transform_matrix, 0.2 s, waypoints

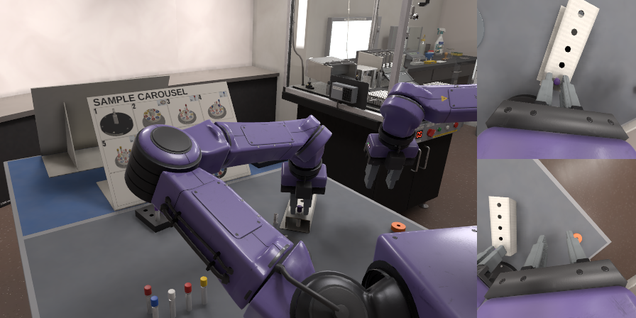R 500 -53 122, 33 -7 -94, -18 -98 0, 39. L 519 127 56, 32 -9 -94, -26 -97 0, 19. Base. Camera -242 398 511, 91 -15 -39, -16 -99 1
right matrix: 0.925 -0.184 0.334 0.500 -0.172 -0.983 -0.067 -0.053 0.340 0.004 -0.940 0.122; gripper: 0.039
left matrix: 0.912 -0.255 0.322 0.519 -0.240 -0.967 -0.088 0.127 0.333 0.003 -0.943 0.056; gripper: 0.019
base: 0.000 0.000 0.000

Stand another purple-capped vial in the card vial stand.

right matrix: 0.925 -0.184 0.333 0.500 -0.172 -0.983 -0.067 -0.053 0.340 0.004 -0.940 0.122
left matrix: 0.912 -0.255 0.322 0.519 -0.239 -0.967 -0.088 0.129 0.333 0.004 -0.943 0.071
